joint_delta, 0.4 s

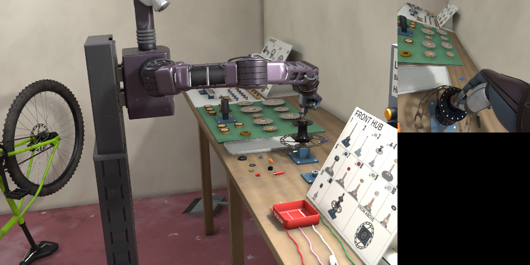R joints 98 39 -107 81 118 -45 -11, 568 -87 167, -17 15 -97, 69 72 -1, 3, tips 14 28 104, 13 51 106, 6 38 53, -8 34 48, -18 34 44. Torso joints 663. Base. Camera -22 -1746 673, 12 94 -30, 99 -15 -6

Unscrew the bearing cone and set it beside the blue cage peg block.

R422386624234625196068497t501514495i503483493m500500500r500500500l500501499 B500500500
